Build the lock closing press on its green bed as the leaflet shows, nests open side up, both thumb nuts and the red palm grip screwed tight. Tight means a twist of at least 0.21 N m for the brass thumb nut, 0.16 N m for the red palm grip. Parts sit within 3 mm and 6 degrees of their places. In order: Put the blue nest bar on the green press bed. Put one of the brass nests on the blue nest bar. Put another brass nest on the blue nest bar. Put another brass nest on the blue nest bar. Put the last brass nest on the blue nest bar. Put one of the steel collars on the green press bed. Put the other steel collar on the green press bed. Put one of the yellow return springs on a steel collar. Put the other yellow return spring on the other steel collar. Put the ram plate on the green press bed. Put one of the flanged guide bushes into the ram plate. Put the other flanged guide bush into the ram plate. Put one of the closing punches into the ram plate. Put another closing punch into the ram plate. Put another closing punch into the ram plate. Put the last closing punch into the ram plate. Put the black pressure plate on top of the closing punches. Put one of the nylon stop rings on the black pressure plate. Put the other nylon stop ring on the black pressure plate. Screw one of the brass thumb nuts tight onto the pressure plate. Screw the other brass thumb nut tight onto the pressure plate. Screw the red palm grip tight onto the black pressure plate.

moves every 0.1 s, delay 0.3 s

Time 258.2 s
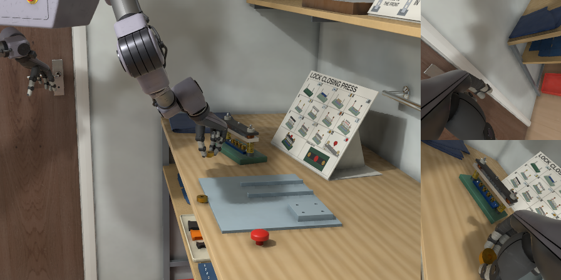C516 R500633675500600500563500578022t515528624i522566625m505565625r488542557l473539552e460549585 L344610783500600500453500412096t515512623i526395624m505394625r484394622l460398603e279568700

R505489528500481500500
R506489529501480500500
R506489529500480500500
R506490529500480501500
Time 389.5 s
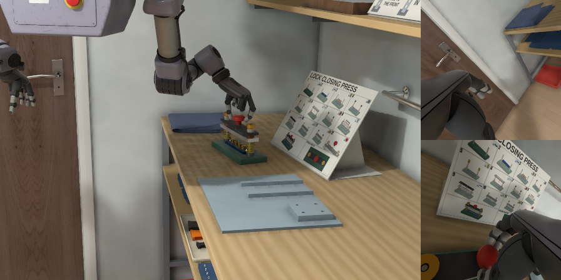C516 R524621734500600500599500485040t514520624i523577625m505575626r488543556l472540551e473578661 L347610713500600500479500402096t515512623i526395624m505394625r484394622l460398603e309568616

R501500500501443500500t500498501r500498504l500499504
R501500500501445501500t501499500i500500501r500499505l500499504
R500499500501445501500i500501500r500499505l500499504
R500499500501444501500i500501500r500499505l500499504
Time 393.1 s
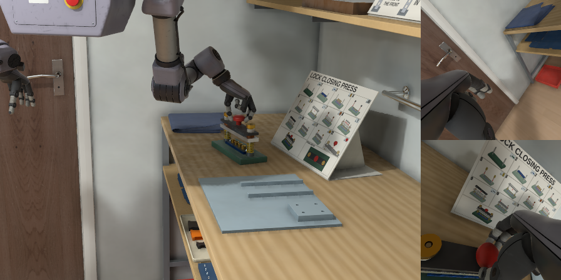C516 R524621733499600500599501489034t513524624i523574625m505572625r488542556l472539551e473579659 L347610713500600500479500402096t515512623i526395624m505394625r484394622l460398603e309569615

R503497501
hold
R503497501500501499500
hold
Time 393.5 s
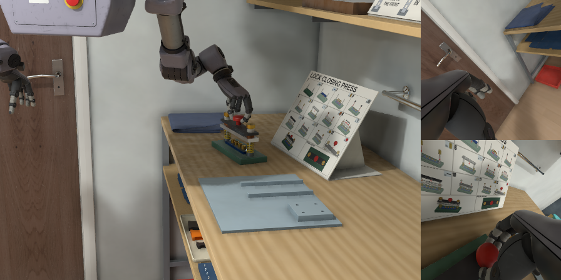C516 R524621734500600500574500433034t513524624i523575625m505573625r488543556l472540551e477567674 L347610714500600500479500402096t515512623i526395624m505394625r484394622l460398603e309568615

hold
R501499500500500500500
hold
hold
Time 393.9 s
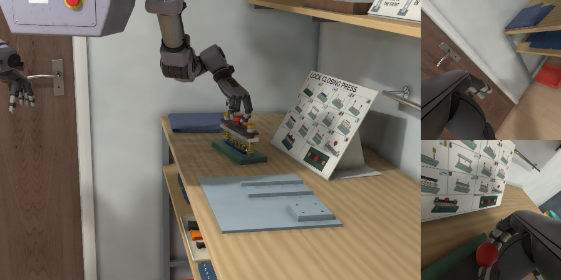C516 R524621734500600500573500432034t514524624i523575625m505573625r488543556l472540551e477567675 L347610713500600500479500402096t515512623i526395624m505394625r484394622l460398603e309568615

hold
R501500500500500500500
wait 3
Rt503516496
R502498500t501508499i500497500m500497500
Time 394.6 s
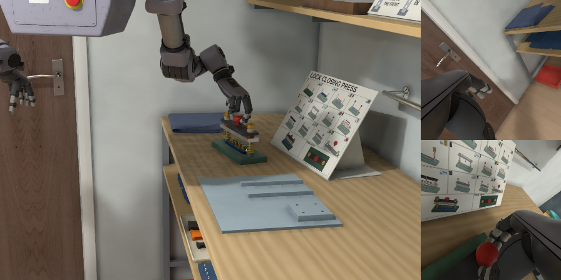C516 R524621734499600500573500432034t515525624i523575625m505573625r488543556l472540551e477567675 L347610714500600500479500402096t515512623i526395624m505394625r484394622l460398603e309568615

R504498501500498499500t500499500i500501500m500500501
R504498501500495499500m500501500
R503498501500490500500i500501500
R501499501500472500500t501501500i500502500m500501499
R500500500500454500500t501501500i500502500m500502500
R499502498500446500500t501499500i500503500m500503500
R500501498500445500500t500499499i500501500
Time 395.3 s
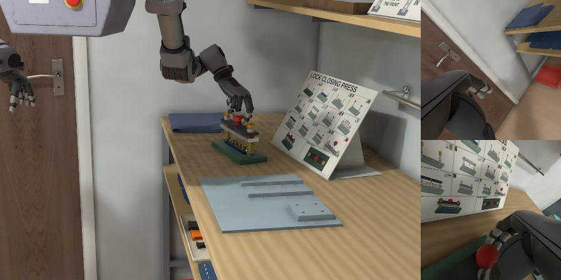C516 R525621734500600500578500438039t514521624i523576625m505574625r488543556l472540551e477568673 L347610714500600500479500402096t515512623i526395624m505394625r484394622l460398603e309568615

R501500499501444500500t500499499m500501500
R501500499501443500500i500498500
R501501499501444500500
R501500500501444500500
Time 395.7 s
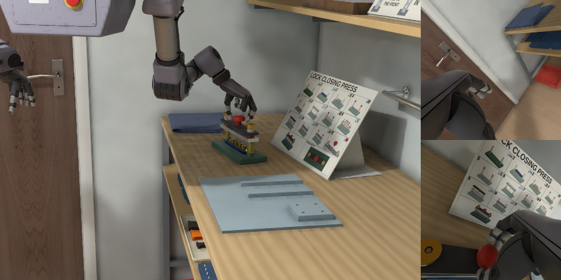C516 R524621734500600499600501504042t515520624i523579625m505577625r488543556l472540551e472581656 L347610713500600500479500402096t515512623i526395624m505394625r484394622l460398603e308568616

R501500500501444501500
R500500500501444501500t499501500
R501499500501444501500
R501499500500444501500
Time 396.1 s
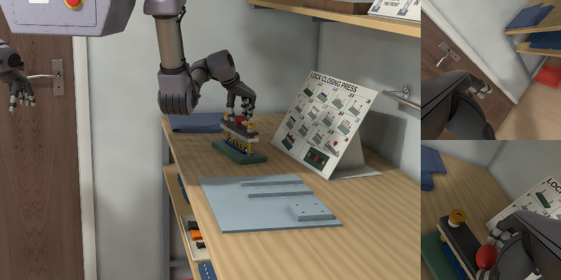C516 R524621734501600499564500577043t515519624i523577625m505577625r488543556l472540551e480586640 L347610713500600500479500402096t515512623i526395624m505394625r484394622l460398603e308568616

R501499500500444502500
R501499500500443502500
R501499500500445502500t500498501r500499502l500499502
R501499501500444502500t501500501i500499500m500499500r500497510l501498509
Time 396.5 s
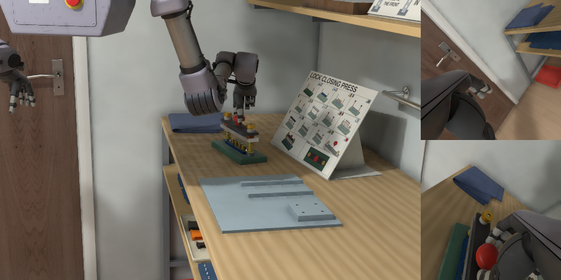C516 R525621733502600499488501599042t514520624i523577625m505577625r488543556l472540551e498583636 L347610713500600500479500402096t515512623i526395624m505394625r484394622l460398603e308568615

R501499501500444502500t501503501i500495500m500495500
R501498501500448501500t501505500i500500501
R500498500499464501500t500505500i500501500m500499500
R500498499499484501500t500505500i500501500m500501500
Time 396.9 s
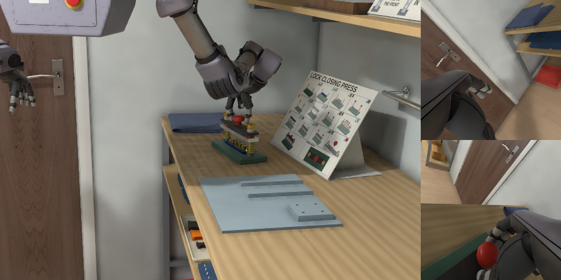C516 R525622733502600500419501559043t514519624i523577625m505577625r488542559l473539554e509573650 L347610713500600500479500402096t515512623i526395624m505394625r484394622l460398603e309568615

R500499498499498500500t500502499i500496499m500498499
R499500499499506500500t501508498i499492499m500493498r500500498l500500498
R499501500499524500500t502513496i499489498m500489497r500500497
R500501500500541500500t502517496l500500497
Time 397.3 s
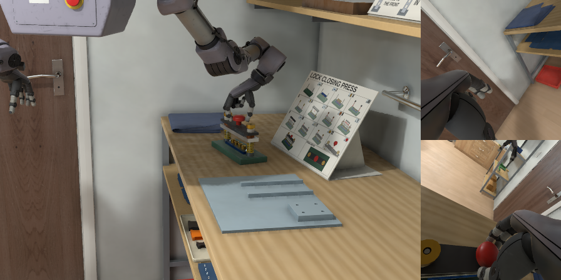C516 R525621734500600501401500511038t515524625i523578626m505575625r489540566l473538560e508562667 L347610714500600500479500402096t515512623i526395624m505394625r484394622l460398603e309569615

R500500498500550500500t501515497i499493499m500493499r500500497
R499500499501552500500t501516496i499492499m500493498r500500497l500500498
R499501500501551500500t502516496l500500498
R498501500501551500500r500500497l500500498
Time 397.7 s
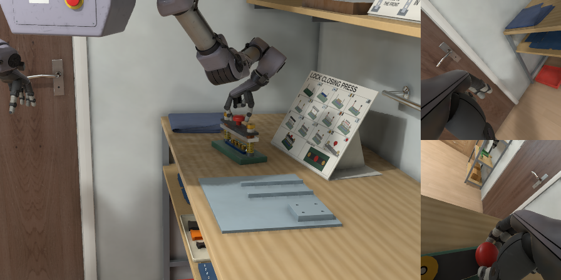C516 R525621734501600500409501541034t515524624i523575625m505572625r489540563l473538558e509569657 L347610714500600500479500402096t515512623i526395624m505394625r484394622l460398603e308568616

R498500501501552500500l500500498
R498500501501552499500
R499500502501551499500t503517496r500501498l500501498
R499500502500551499500
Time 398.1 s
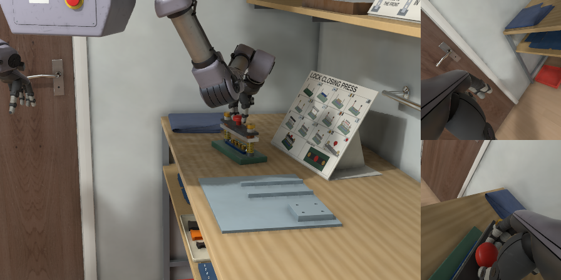C516 R525621733500600499462501592034t514524624i523574625m505572625r489540560l473538555e505580638 L348610713500600500479500402096t515512623i526395624m505394625r484394622l460398603e309568615

R499500503500552499500
R499500503500552499500t502517496m500494499r500501498l500501498
R499500503500552499500
R500499503500551498500
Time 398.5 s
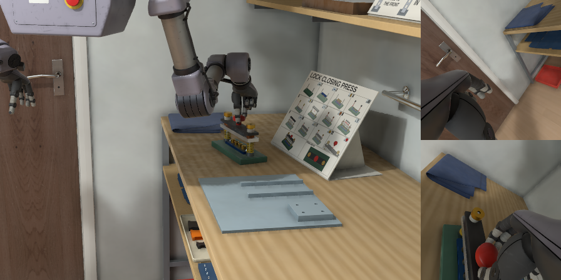C516 R525621733499600500526500597034t514524624i523574625m505572625r488541558l473539553e488586636 L347610713500600500479500402096t515512623i526395624m505394625r484394622l460398603e309569615

R500499503500551498500
R501499503500550499500
R501499503500551499500t505517496i500494499r500501500l500501500
R501499503499551499500
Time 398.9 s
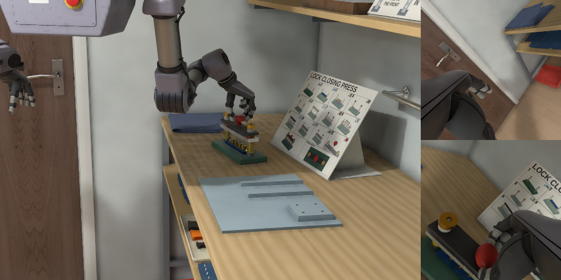C516 R524621733499600500590501543034t513523624i523573625m505571625r488542556l472540551e474585647 L347610713500600500479500402096t515512623i526395624m505394625r484394622l460398603e309569615

R502499503499551499500
R502498502499547499500
R502498501499530499500
Rt505518495
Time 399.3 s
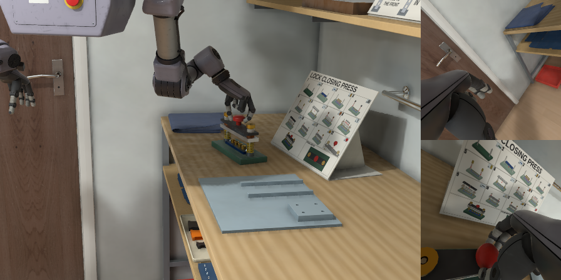C516 R524621733500600501596501471034t513523624i523573625m505572625r488543556l472540551e473576663 L347610713500600500479500402096t515512623i526395624m505394625r484394622l460398603e309569615

R502498501500502500500
hold
R501499500
hold
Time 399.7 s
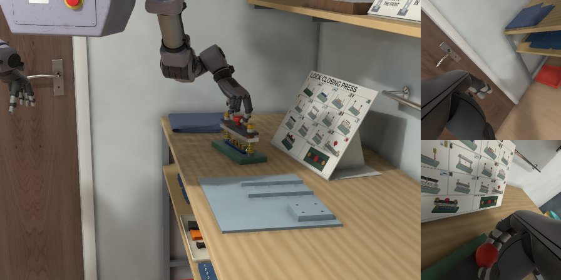C516 R524621734500600500573500432034t514523624i523574625m505572625r488543556l472541551e477567675 L347610713500600500479500402096t515512623i526395624m505394625r484394622l460398603e309568615

hold
hold
R503499501500499500500t503515497i500494499m500495498
R504498501500498500500t501506499i500498500m500498500
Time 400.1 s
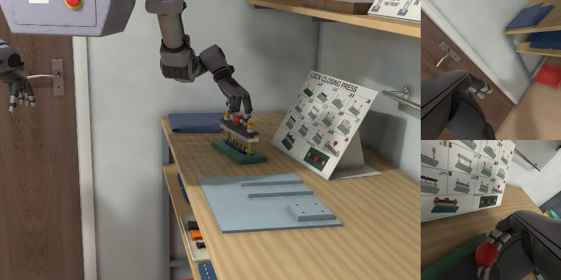C516 R524621734500600500573500432034t515524624i523574625m505572625r488543556l472541551e477567674 L347610714500600500479500402096t515512623i526395624m505394625r484394622l460398603e309568615

R503498501500496500500t500499500i500501500m500501500
R503499501500490499500
R502499502500472500500i500501500m500501500
R500500501500454500500t501501500i500502500m500501500
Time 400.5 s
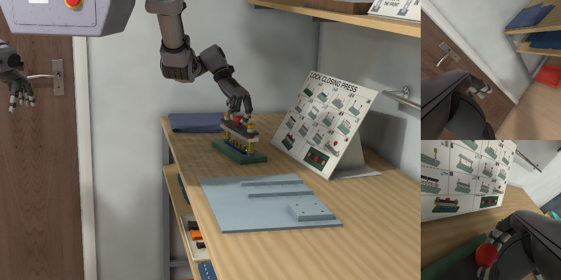C516 R524621734500600500574500433035t515523624i523574625m505572625r488543556l472541551e477567674 L347610713500600500479500402096t515512623i526395624m505394625r484394622l460398603e309568615

R500501499500446500500t501499500i500503500m500502500
R500501498500444500500t500497500i500504500m500504500
R501500499500445500500i500502500m500503500
R500501499500444500500i500499500
